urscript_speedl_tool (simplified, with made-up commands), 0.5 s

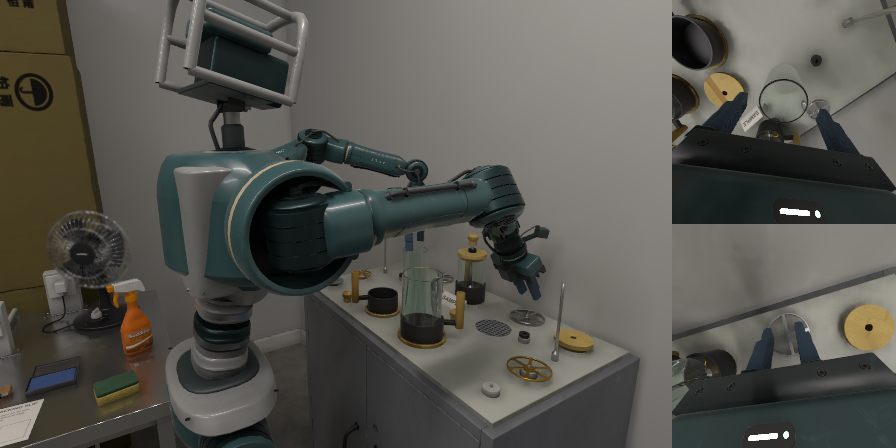R 466 400 909, 48 85 22, 42 0 -91, 30. L 224 326 1114, 1 100 0, 48 0 88, 97. Base. Camera 487, -1 23 97, 100 2 0

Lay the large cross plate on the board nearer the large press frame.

right: speedl(in_tool([-0.016, -0.001, 0.025, 0.00, 0.00, 0.00]), a=5)
right: rq_move(185)
left: speedl(in_tool([0.000, 0.001, 0.001, 0.00, 0.00, 0.00]), a=5)
left: rq_move(31)
set_base([0.000, 0.000, 0.000])
